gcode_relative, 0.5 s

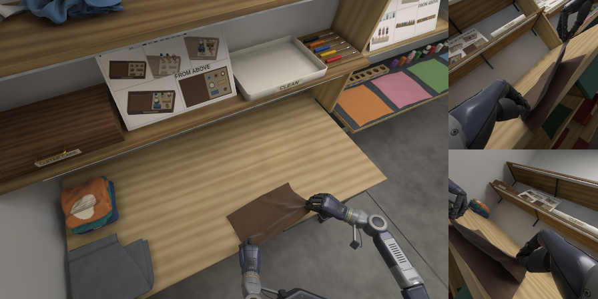R 512 -128 102, 58 43 -69, 55 41 73, 0, tips 15 42 125, 22 50 126, 6 50 125, -13 47 122, -27 49 109. L 480 147 51, 48 -25 -84, -74 39 -55, 0, tips 11 -47 124, 22 -48 125, 2 -55 127, -13 -47 122, -27 -49 110. Base. Camera 338 322 1063, 50 -22 -84, -42 -91 -1

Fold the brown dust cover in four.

T1 G91 G1 X39.6 Y-8.6 Z32.9 A-3.7 B5.2 C-1.6 S0.0
T2 G91 G1 X26.8 Y4.6 Z50.1 A0.5 B0.8 C1.8 S0.0
